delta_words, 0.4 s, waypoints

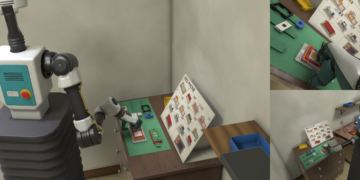R -81 1179 1562, 2 100 1, 98 -2 20, 27, tips 16 18 107, 16 76 106, 6 44 74, -10 40 66, -21 39 59. Base. Camera 1196, -3 51 86, 100 5 0

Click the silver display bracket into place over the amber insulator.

R down 13 near 2 tipleft 1 close 1t500500500i499499503m500500500r500500500l499500499 B500500500
